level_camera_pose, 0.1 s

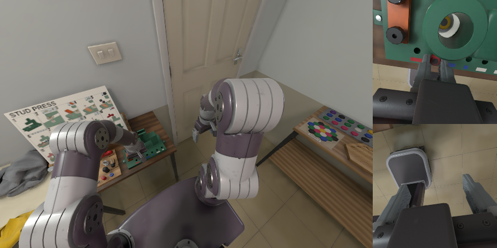R 91 542 369, 0 100 0, 86 0 52, 94. L -275 705 327, -5 100 8, 86 0 51, 18. Base. Camera 737, 0 77 64, 100 0 0
R523635342500600500586500552094 L431676332495600508586500551018 B500500500

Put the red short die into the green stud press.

L431677332495600508586500551009
